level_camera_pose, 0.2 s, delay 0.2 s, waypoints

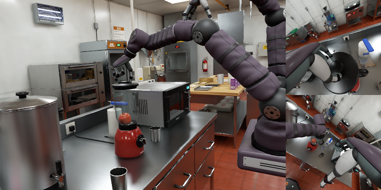R 282 -150 1137, 0 100 0, -86 0 52, 114, tips 15 -24 137, 21 109 141, 4 109 141, -13 110 136, -28 111 118. L -109 124 1195, 4 98 20, 98 0 -19, 29, tips 15 -9 140, 15 -69 140, 7 -37 65, -9 -37 57, -23 -35 52. Camera 537, -1 17 99, 100 6 0
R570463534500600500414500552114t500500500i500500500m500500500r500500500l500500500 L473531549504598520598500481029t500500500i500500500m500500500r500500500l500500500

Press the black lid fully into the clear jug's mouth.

L473534549504598520598500481014t501479497i502522493
